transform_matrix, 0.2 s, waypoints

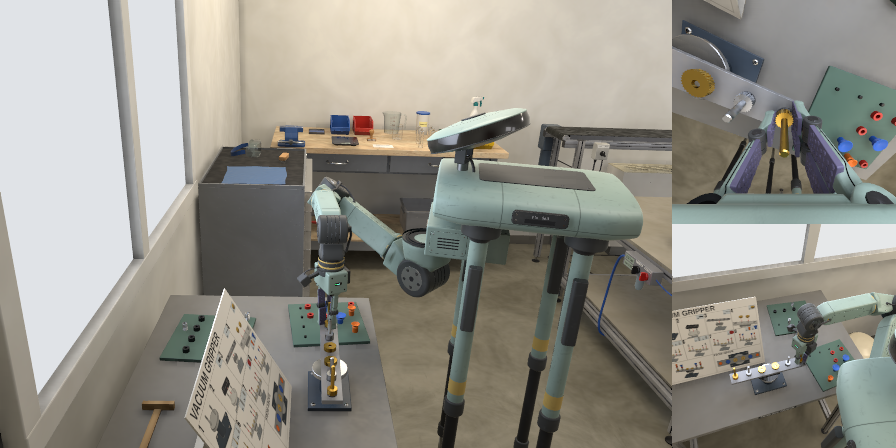R 441 205 119, 0 0 -100, 62 -78 0, 20. Base. Camera 183 1428 860, 19 -91 -36, -98 -21 4
matrix: 0.782 0.624 -0.004 0.441 0.624 -0.782 -0.002 0.205 -0.004 -0.002 -1.000 0.119; gripper: 0.020
base: 0.000 0.000 0.000

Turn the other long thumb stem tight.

matrix: 0.985 0.170 -0.005 0.442 0.170 -0.985 0.000 0.206 -0.005 -0.001 -1.000 0.119; gripper: 0.000
